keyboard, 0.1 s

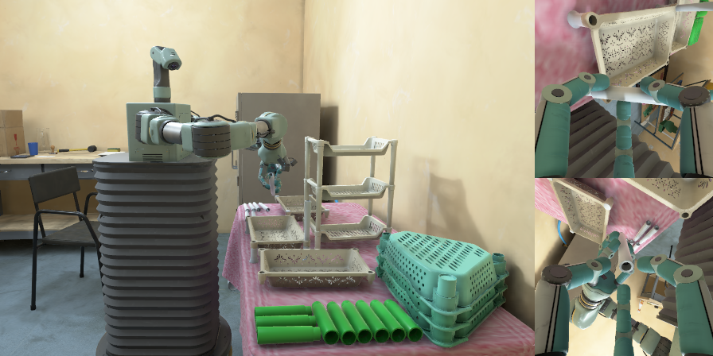R 18 212 1347, 1 71 70, -100 1 1, 35, tips 0 -25 146, 23 13 146, -22 13 146. L 19 288 1432, 0 72 -69, 50 -60 -62, 31, tips 0 30 147, 28 -11 146, -9 -6 144. Base. Camera 459, 0 17 98, 100 -1 0

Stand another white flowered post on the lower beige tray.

R> a1 f8 w7 L> x15
